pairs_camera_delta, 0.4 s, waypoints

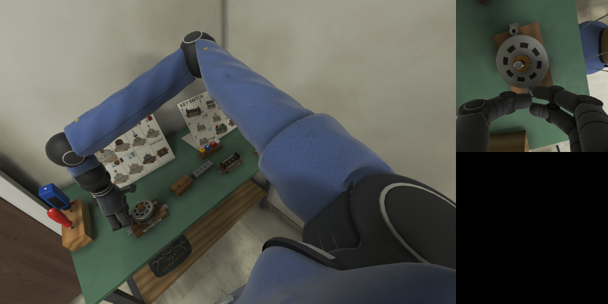R -394 255 701, 2 73 68, 40 61 -68, 0, tips 0 -11 159, 15 9 160, -15 7 160. Base. Camera 756, 0 -73 -69

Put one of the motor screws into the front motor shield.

position x=+0 y=+4 z=+3 thumb thumb_x=+0 thumb_y=+1 thumb_z=+0 index index_x=+0 index_y=-2 index_z=+0 middle middle_x=+0 middle_y=+0 middle_z=+0
